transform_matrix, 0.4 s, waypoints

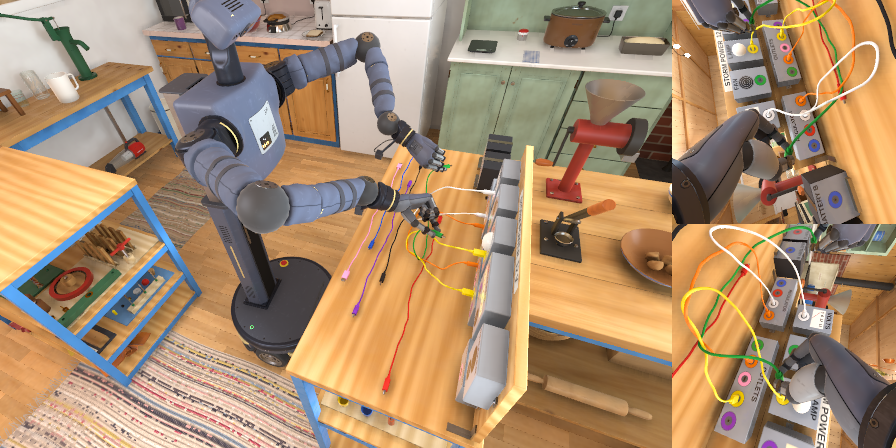R 643 -147 1027, 73 -38 -57, 47 88 1, 2, tips 14 35 124, 16 58 126, 7 45 63, -10 43 56, -22 42 51. L 642 152 1024, 74 36 -57, -45 89 -1, 1, tips 14 -35 124, 16 -58 125, 7 -45 63, -10 -42 56, -22 -42 51. Base. Camera 620 -813 1691, -25 67 -70, 96 29 -7
right matrix: -0.498 0.469 0.730 0.643 0.272 0.883 -0.382 -0.147 -0.823 0.008 -0.568 1.027; gripper: 0.002; thumb: 0.014 0.035 0.124; index: 0.016 0.058 0.126; middle: 0.007 0.045 0.063; ring: -0.010 0.043 0.056; little: -0.022 0.042 0.051
left matrix: -0.502 -0.448 0.740 0.642 -0.260 0.894 0.364 0.152 -0.825 -0.010 -0.565 1.024; gripper: 0.001; thumb: 0.014 -0.035 0.124; index: 0.016 -0.058 0.125; middle: 0.007 -0.045 0.063; ring: -0.010 -0.042 0.056; little: -0.022 -0.042 0.051
base: 0.000 0.000 0.000

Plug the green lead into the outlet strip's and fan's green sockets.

right matrix: -0.554 0.226 0.801 0.645 0.132 0.974 -0.183 -0.101 -0.822 0.004 -0.570 1.031; gripper: 0.000; thumb: 0.015 0.043 0.122; index: 0.017 0.050 0.124; little: -0.021 0.042 0.051
left matrix: -0.562 -0.155 0.812 0.656 -0.093 0.988 0.125 0.138 -0.822 -0.006 -0.570 1.028; gripper: 0.000; thumb: 0.015 -0.046 0.121; index: 0.018 -0.046 0.122; ring: -0.010 -0.043 0.056
